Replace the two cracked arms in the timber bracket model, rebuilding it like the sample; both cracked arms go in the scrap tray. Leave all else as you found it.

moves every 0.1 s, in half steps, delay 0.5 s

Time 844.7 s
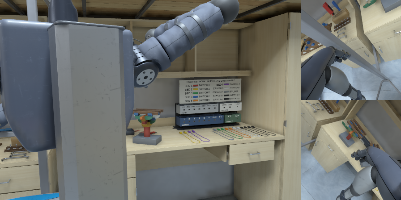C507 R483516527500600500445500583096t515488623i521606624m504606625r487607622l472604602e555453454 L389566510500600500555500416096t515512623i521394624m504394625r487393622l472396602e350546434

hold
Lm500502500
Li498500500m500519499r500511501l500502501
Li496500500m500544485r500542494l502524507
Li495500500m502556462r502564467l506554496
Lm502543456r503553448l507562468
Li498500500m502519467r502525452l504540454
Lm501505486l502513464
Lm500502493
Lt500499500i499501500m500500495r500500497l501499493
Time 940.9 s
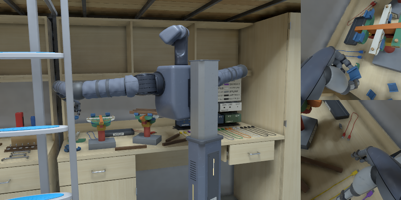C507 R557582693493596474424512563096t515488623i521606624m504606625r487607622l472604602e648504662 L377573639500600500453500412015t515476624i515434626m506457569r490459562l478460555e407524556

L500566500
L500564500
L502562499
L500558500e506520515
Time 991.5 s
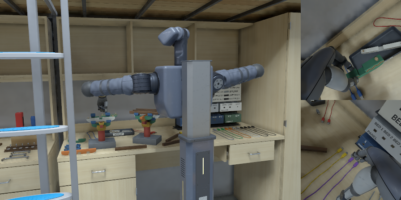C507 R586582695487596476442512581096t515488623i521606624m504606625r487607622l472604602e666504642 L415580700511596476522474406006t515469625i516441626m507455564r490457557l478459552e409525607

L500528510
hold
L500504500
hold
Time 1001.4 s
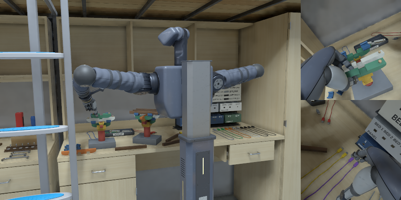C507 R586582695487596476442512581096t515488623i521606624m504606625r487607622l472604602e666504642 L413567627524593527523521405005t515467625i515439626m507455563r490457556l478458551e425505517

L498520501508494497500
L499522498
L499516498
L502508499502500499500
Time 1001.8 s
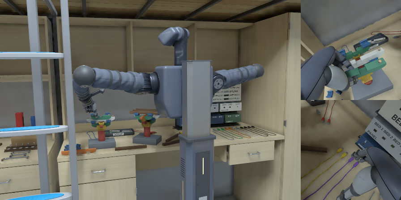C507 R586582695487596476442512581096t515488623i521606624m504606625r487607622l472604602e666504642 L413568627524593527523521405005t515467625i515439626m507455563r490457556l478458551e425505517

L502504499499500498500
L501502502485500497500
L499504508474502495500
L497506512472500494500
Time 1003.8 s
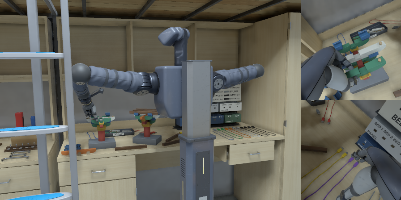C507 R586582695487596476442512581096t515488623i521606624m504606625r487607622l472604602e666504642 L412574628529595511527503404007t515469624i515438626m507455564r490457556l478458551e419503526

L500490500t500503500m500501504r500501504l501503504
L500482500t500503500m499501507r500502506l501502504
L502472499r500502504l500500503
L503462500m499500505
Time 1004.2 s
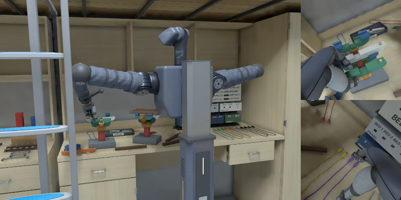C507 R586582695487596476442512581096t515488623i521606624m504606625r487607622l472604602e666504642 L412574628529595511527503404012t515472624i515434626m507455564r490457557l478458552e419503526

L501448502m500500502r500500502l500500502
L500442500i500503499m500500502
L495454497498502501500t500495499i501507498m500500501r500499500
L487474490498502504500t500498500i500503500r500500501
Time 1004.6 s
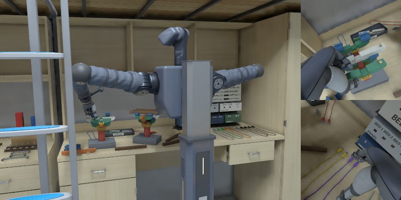C507 R586582695487596476442512581096t515488623i521606624m504606625r487607622l472604602e666504642 L412570628529595511527503404016t515475624i515431626m506457571r490460564l479461557e420502525

L471488479498500507500t500497499i500504499r500500499
L456496466495500514500t500494499i500506499m500500497r500500497l500500498
L437500452492502519500t500501500i500499500m500499501r500500501l500500501
L424500442492502522500t500502501r500500501
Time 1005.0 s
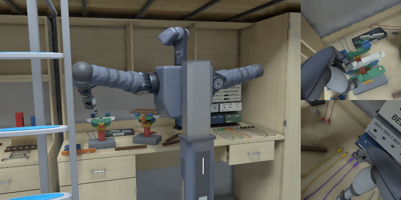C507 R586582695487596476442512581096t515488623i521606624m504606625r487607622l472604602e666504642 L412559628529595511527503404014t515474624i515433625m506457573r490460566l478461559e422501523

L423500441493502523500m500500502l501500501
L430502446493502523500m500500501
L448514459494502518500
L465528474494502512500
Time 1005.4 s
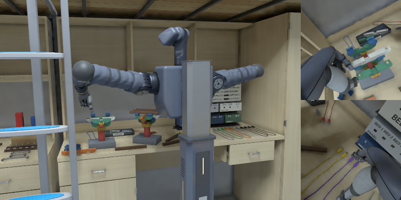C507 R586582695487596476442512580096t515488623i521606624m504606625r487607622l472604602e666504642 L403558621520598507526502403007t515469623i516438624m506457572r490460564l478461558e424500520

L478548484496500508500
L487564490498500504500
L493570495500500503500
L498568497
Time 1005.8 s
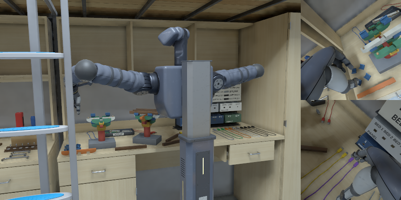C507 R586582695487596476442512581096t515488623i521606624m504606625r487607622l472604602e666504642 L388559609504600502524501403013t515473624i515434625m506457574r490460566l479461559e428499517

L499568498
L500568500
L500568500
L500566500
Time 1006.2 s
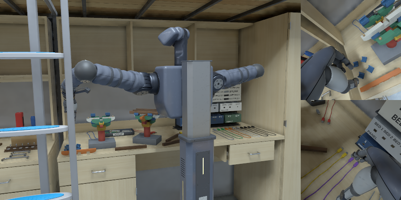C507 R586582695487596476442512581096t515488623i521606624m504606625r487607622l472604602e666504642 L384570607501600500524500403013t515473624i515434625m506457574r490460566l479461559e427500517

L500566500
L500566500
L500566500
L500560500
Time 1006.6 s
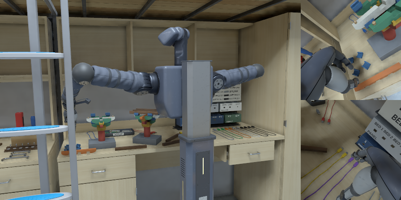C507 R586582695487596476442512581096t515488623i521606624m504606625r487607622l472604602e666504642 L384584607500600500524500403013t515473624i515434625m506457574r490460566l479461559e424502520

L500546500
L500530500
L502514499
hold
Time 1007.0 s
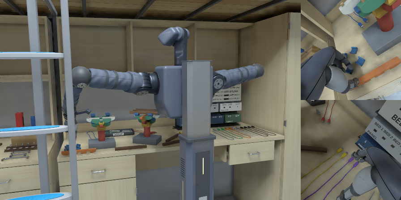C507 R586582695487596476442512581096t515488623i521606624m504606625r487607622l472604602e666504642 L384601607500600500524500403013t515473624i515434625m506457574r490460566l479461559e418507526

hold
hold
L498506501
L498514501
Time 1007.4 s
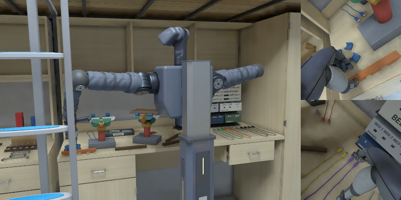C507 R586582695487596476442512581096t515488623i521606624m504606625r487607622l472604602e666504642 L384608607500600500524500403013t515473624i515434625m506457574r490460566l479461559e416509528

L500524500
L499530498t500495500i500503500
L499528498498500501500t500494500i500504500
L500520500
Lt500501500i500504500
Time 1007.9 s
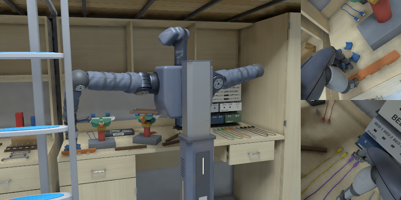C507 R586582695487596476442512581096t515488623i521606624m504606625r487607622l472604602e666504642 L384609607500600500524500403013t515473624i515434625m506457574r490460566l479461559e415510529

Lt500500499i500501500
L500500500t500495499i500504499m500500499
Lt501490498i501507498m500500497r500500497l500500498
Lt501488497i502510497
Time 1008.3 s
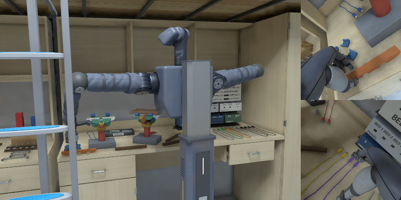C507 R586582695487596476442512581096t515488623i521606624m504606625r487607622l472604602e666504642 L383614607500600500524500403007t515469625i516436625m506457574r490460566l479461559e414512531

Lm500500497r500500497l501500497
Lt501489497i502511497m500500497r500500497
L499498498501500494500m500500497r500500497l501500498
L497496500503500490500m500500497r500500497l500500498
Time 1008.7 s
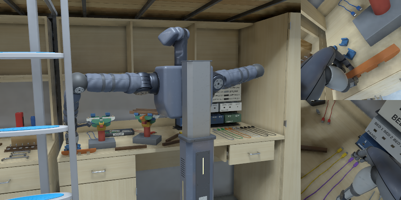C507 R586582695487596476442512581096t515488623i521606624m504606625r487607622l472604602e666504642 L384615607500600500524500403007t515469624i516438625m506456574r490460566l479461559e414513532

L497484500502500493500i501511496m500500497r500500497l500500498
L500468500502500496500
L502444499m500500497r500499497l500499498
L502424499
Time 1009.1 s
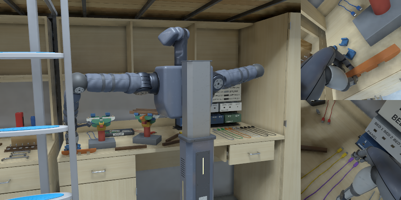C507 R586582695487596476442512581096t515488623i521606624m504606625r487607622l472604602e666504642 L384615607500600500524500403004t515467624i516438625m506456570r490460562l479461556e414513531

L500406500i501510497m500500497l500499498
L500394500
L500390500m500499498r499499499l500499499
L500390500499500498500
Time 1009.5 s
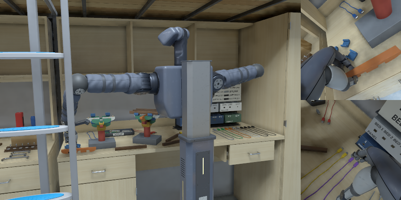C507 R586582695487596476442512581096t515488623i521606624m504606625r487607622l472604602e666504642 L383610607505600501524500403004t515467624i516439625m506456567r491460559l479460554e416512528

L501390502
L500394500r500498499e523492477
L500406500
L501420502
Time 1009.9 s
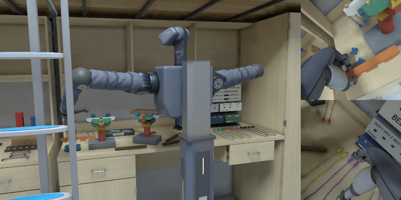C507 R586582695487596476442512580096t515488623i521606624m504606625r487607622l472604602e666504642 L383590607504600501524500403004t515467624i515439625m507456564r491459557l479459552e422505521

L504444505502504499500
L506468511503512500500
L514486522503524500500
L521496530504532499500
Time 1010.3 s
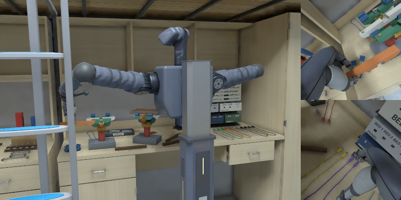C507 R586582695487596476442512580096t515488623i521606624m504606625r487607622l472604602e666504642 L384567607505600501524500403005t515467624i515438625m507455563r490458556l478458551e427502517

L524500534504536499500
L524500534506538501500
L526500533507538499500
L526500533506538498500
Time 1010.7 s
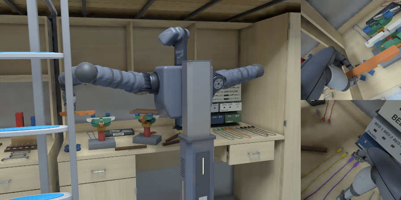C507 R586582695487596476442512580096t515488623i521606624m504606625r487607622l472604602e666504642 L385556608505600502518501402005t515467624i515438625m507455563r490457556l478458551e426503517

L524500534504536499500
L524500534504536499500
L523500533506536498500
L524500534505538496500
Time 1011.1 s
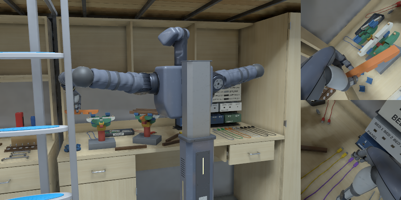C507 R586582695487596476442512581096t515488623i521606624m504606625r487607622l472604602e666504642 L389556614505600503495504400005t515467624i515438625m507455563r490457556l478458551e422507521

L524500534505538496500
L524500534505538496500
L524500534505536496500
L524500534503536498500
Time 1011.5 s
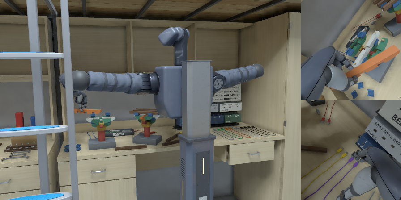C507 R586582695487596476442512581096t515488623i521606624m504606625r487607622l472604602e666504642 L395556623508600506464508407005t515467624i515438625m507455563r490457556l478458551e415511529

L523500533503536498500
L524500534505538496500
L524500534503538495500
L524500534502538496500
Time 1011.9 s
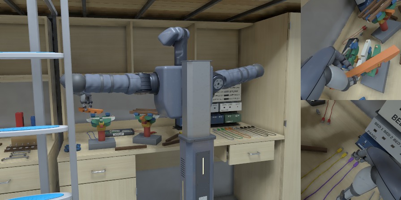C507 R586582695487596476442512581096t515488623i521606624m504606625r487607622l472604602e666504642 L401556630512599507440513421005t515467624i515438625m507455563r490457556l478458551e409514540

L524500534502536496500
L524500534502536496500
L523500533502536496500
L522502531502532496500
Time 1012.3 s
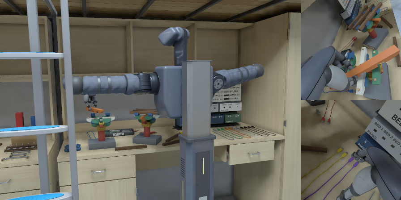C507 R586582695487596476442512581096t515488623i521606624m504606625r487607622l472604602e666504642 L406556637516599506421517441005t515467624i515438625m507455563r490457556l478458551e405518552

L515518519500520497500
L506532508499508498500
L502534499
L499524498
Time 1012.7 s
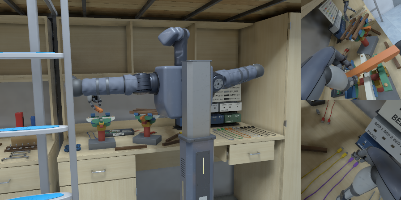C507 R586582695487596476442512581096t515488623i521606624m504606625r487607622l472604602e666504642 L411556644520598503410520462005t515467624i515438625m507455563r490457556l478458551e402520563

L499514498
hold
hold
hold
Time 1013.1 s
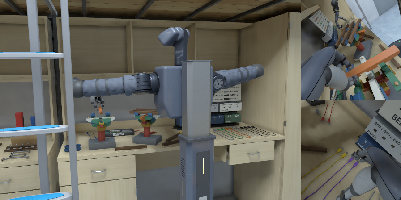C507 R586582695487596476442512581096t515488623i521606624m504606625r487607622l472604602e666504642 L414561648523597500405522477005t515467624i515438625m507455563r490457556l478458551e402523572

L501510502
L501520502500498503500e498494501
L501522502e500496497
L500516500498500501500
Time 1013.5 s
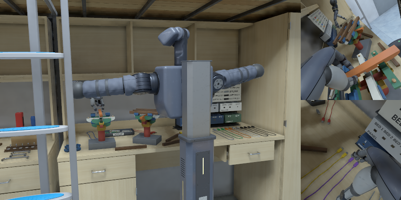C507 R586582695487596476442512581096t515488623i521606624m504606625r487607622l472604602e666504642 L414563648523597500405522477005t515467624i515438625m507455563r490457556l478458551e402524572

L499510498
L496504498500500503500
L501502502497500515500
L510504503494500528500
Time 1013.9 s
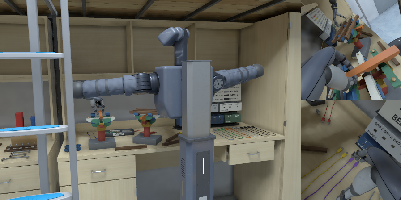C507 R586582695487596476442512580096t515488623i521606624m504606625r487607622l472604602e666504642 L414566648521598500405521476005t515467624i515438625m507455563r490457556l478458551e402523572

L512506503492500529500
L512508499494500522500
L508506497497500512500
L502506493
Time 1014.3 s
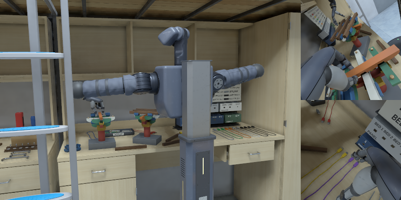C507 R586582695487596476442512581096t515488623i521606624m504606625r487607622l472604602e666504642 L413568648519598499405518476005t515467624i515438625m507455563r490457556l478458551e402524572

L499506496
L499506498
L500508500
L502510499t500489497
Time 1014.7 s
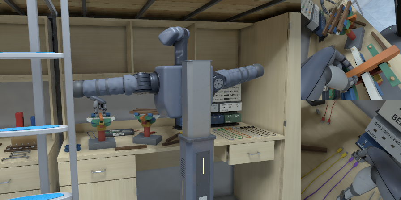C507 R586582695487596476442512580096t515488623i521606624m504606625r487607622l472604602e666504642 L415570648501600494403500476005t515467624i515438625m507455563r490457556l478458551e402523572

hold
hold
L500500500
hold
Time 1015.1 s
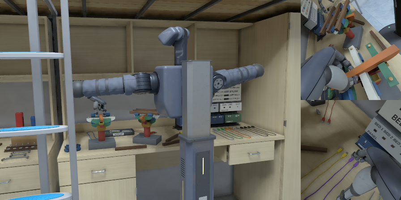C507 R586582695487596476442512581096t515488623i521606624m504606625r487607622l472604602e666504642 L415571647500600494403499476005t515467624i515438625m507455563r490457556l478458551e402523571

hold
L500504500
L500506500
L500506500
L500506500
hold
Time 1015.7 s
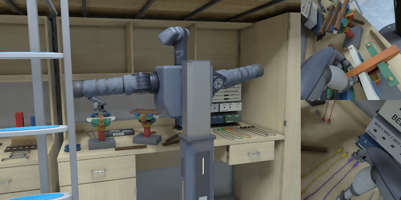C507 R586582695487596476442512581096t515488623i521606624m504606625r487607622l472604602e666504642 L415572647500600494403499476005t515467624i515438625m507455563r490457556l478458551e402523571

hold
Lt500492498i501508498
Lt500497499i500503499
L500500500t500501500i500499500
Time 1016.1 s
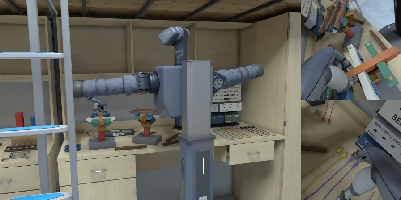C507 R586582695487596476442512581096t515488623i521606624m504606625r487607622l472604602e666504642 L415573647500600494403499475005t515467624i515438625m507455563r490457556l478458551e402523571

L500494500t500502500i500498500
L500484500t500503500i500497500
L500474500t500503500i500497500
L500466500t500504500m500500501r500501501l500500501
L496454501500498500500i500499500m500501505r500502504
L488446507501494502500t501504500i500497500m500501506r500501503l501502505
L468452517501486502500t501509500i500492500r500501506l500501503
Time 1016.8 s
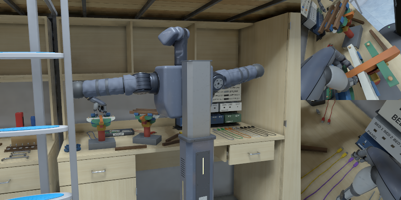C507 R586582695487596476442512581096t515488623i521606624m504606625r487607622l472604602e666504642 L415573647500600494403499476007t515468624i515437625m507455563r490457556l478458551e402523571

L445462528503478500500
L429478535503472500500i500494500m500500502r500501503l501502503
L419490543504468502500m500500505r500500502l501502503e499490531
L418494544504466502500m500500505r500500502l501501504
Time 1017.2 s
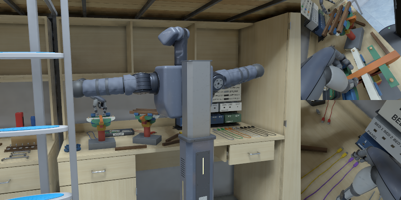C507 R586582695487596476442512581096t515488623i521606624m504606625r487607622l472604602e666504642 L414564648500600494403499474012t514472624i515434625m507456565r490458558l478458552e402521571

L418492541504466502500r500500502l500500502
L430496534504470502500r500500502
L444498529504476502500
L460498521504484502500
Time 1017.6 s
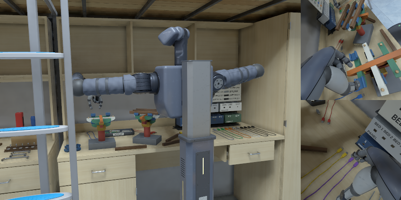C507 R586582695487596476442512581096t515488623i521606624m504606625r487607622l472604602e666504642 L402557654501600496409499458024t515481624i515426625m507456569r490459563l479461556e402520577

L474498513501490502500
L489498506
hold
hold
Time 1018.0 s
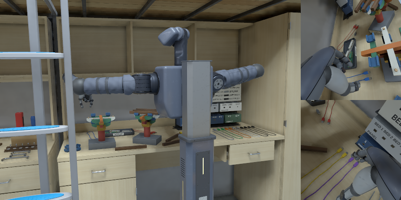C507 R586582695487596476442512581096t515488623i521606624m504606625r487607622l472604602e666504642 L386556662501600499421500438025t515481624i515425625m507456574r490459565l479461559e402519585

B499500501
B493500511
B484500527
R499498496 L500498493 B477499539
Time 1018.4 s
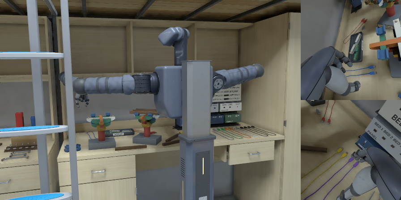C507 R586582695487596476442512581096t515488623i521606624m504606625r487607622l472604602e666504642 L382556665501600500425500433025t515481624i515425625m507456574r490459566l479461559e403519587

B478499537
B487500522
R500502504
L502504518
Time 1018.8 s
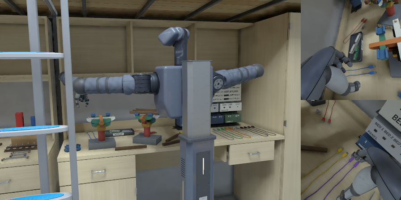C507 R585583695487596476441512580096t515488623i521606624m504606625r487607622l472604602e666504642 L381556663500600499426500433025t515481624i515425625m507456574r490459566l479461559e403519585

L500504512
R501498497
hold
hold
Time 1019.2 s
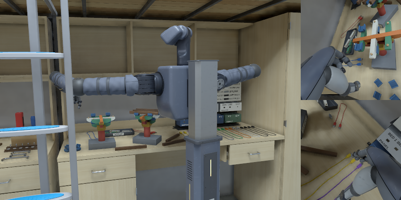C507 R576582689490596475434512574096t515488623i521606624m504606625r487607622l472604602e662504647 L377555636500600501433501426025t515481624i515425625m507456574r490459566l479461559e406519563

hold
hold
hold
L501500497500496500500
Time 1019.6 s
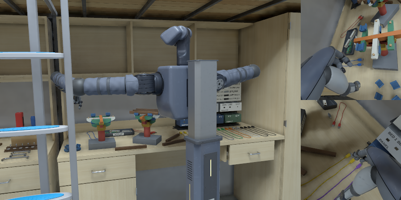C507 R577582691490596475434512574096t515488623i521606624m504606625r487607622l472604602e662504647 L377556639500600500433500426025t515481624i515425625m507456574r490459566l479461559e406519564

L500504500500490500500
L501510502500482500500
L502516503500476500500
L501528502501472502500
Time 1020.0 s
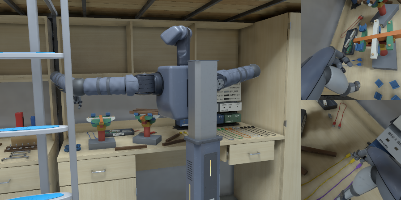C507 R577583691490596475434512574096t515488623i521606624m504606625r487607622l472604602e662504646 L377556640500600500433500426025t515481624i515425625m507456574r490459566l479461559e406519564

L501542502501474502500
L500556500500484500500
L500564500
L498568501
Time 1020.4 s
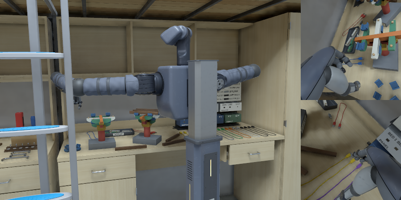C507 R577582691490596475434512574096t515488623i521606624m504606625r487607622l472604602e662504647 L377557640500600500440500420025t515481624i515425625m507456574r490459566l479461559e406520560

L500568500
L500566500
L500566500
L500566500e501512506
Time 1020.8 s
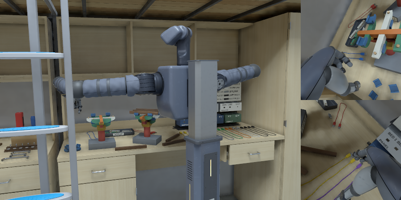C507 R577582691490596475434512574096t515488623i521606624m504606625r487607622l472604602e662504647 L377567640500600499453500412025t515481624i515425625m507456574r490459566l479461559e406523555

L501566502
L500564500
L502568499
L500566500
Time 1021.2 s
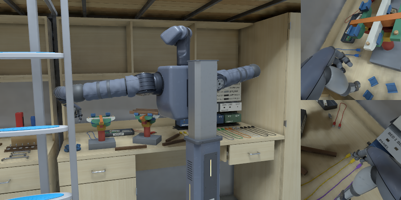C507 R577582691490596475434512574096t515488623i521606624m504606625r487607622l472604602e662504647 L377580640500600500452500412025t515481624i515425625m507456574r490459566l479461559e407527556

L500560500
L500546500
L500530500
L500514500
